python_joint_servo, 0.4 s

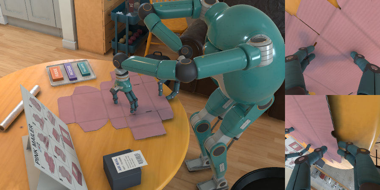R joints 108 39 -105 135 -159 73 145, 391 34 32, 55 39 -74, -84 20 -51, 26, tips 0 -22 145, 12 22 147, -12 19 146. L joints 105 27 -78 54 -94 88 -6, 601 55 25, -5 10 -99, 56 -82 -11, 94, tips 0 57 145, 12 -54 147, -12 -54 147. Torso joints 402. Base. Camera 892 1186 970, -25 -76 -60, -96 29 4
right.servo_j([1.890, 0.678, -1.841, 2.360, -2.780, 1.279, 2.531])
right.gripper.move(0.026)
right.move_thumb(0.000, -0.022, 0.145)
right.move_index(0.012, 0.022, 0.147)
right.move_middle(-0.012, 0.019, 0.146)
left.servo_j([1.830, 0.479, -1.367, 0.950, -1.633, 1.528, -0.107])
left.gripper.move(0.094)
left.move_thumb(0.000, 0.057, 0.145)
left.move_index(0.012, -0.054, 0.147)
left.move_middle(-0.012, -0.054, 0.147)
torso.move(0.402)
base.move(0.000, 0.000, 0.000)

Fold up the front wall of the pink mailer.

right.servo_j([2.045, 0.615, -1.885, 2.328, -2.618, 1.242, 2.325])
right.gripper.move(0.023)
right.move_thumb(0.000, -0.023, 0.145)
right.move_index(0.012, 0.020, 0.146)
right.move_middle(-0.012, 0.016, 0.146)
left.servo_j([1.826, 0.432, -1.389, 0.873, -1.633, 1.553, -0.135])
left.move_thumb(0.000, 0.057, 0.146)
torso.move(0.401)
